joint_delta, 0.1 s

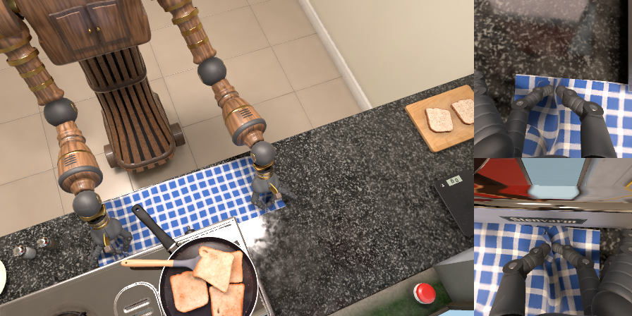R joints 27 -7 75 -3 -72 85, 714 -159 22, 49 8 -87, 12 -99 -2, 1, tips 0 -13 145, 23 100 131, 0 6 147, -23 96 135. L joints 34 13 62 16 -67 84, 746 350 22, 49 -3 -87, 0 -100 3, 1, tips 0 13 145, 23 -101 130, 0 -6 147, -23 -101 131. Torso joints 828. Camera 976 55 1257, -32 20 -93, 37 93 7

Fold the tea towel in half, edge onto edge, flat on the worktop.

R499498500498501500499t500499500i500501500m500500500r500504496 L498500503499499501499t500501500i500500500m500500500r500500500
